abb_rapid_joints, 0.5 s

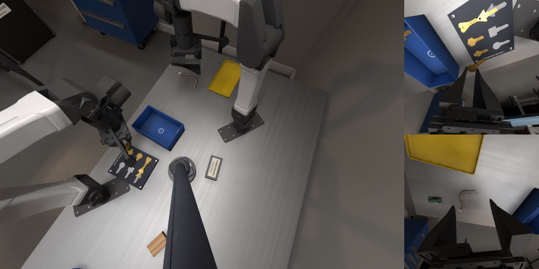R joints 21 7 93 80 91 -40, 324 -235 140, 0 -2 -100, -87 49 -2, 75. L joints 58 -14 120 71 100 58, 156 130 101, 17 6 -98, -1 100 6, 20. Camera -110 -25 619, 32 -16 -93, -45 -89 0
T_ROB_R: MoveAbsJ [20.8,7.2,92.7,80.4,91.4,-40.0], vmax, fine, tool0;
T_ROB_R: g_MoveTo 74.5;
T_ROB_L: MoveAbsJ [58.2,-13.9,120.2,71.4,99.8,58.1], vmax, fine, tool0;
T_ROB_L: g_MoveTo 19.6;

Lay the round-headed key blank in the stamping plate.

T_ROB_L: MoveAbsJ [56.3,-24.6,143.0,59.5,97.3,30.8], vmax, fine, tool0;
T_ROB_L: g_MoveTo 14.8;
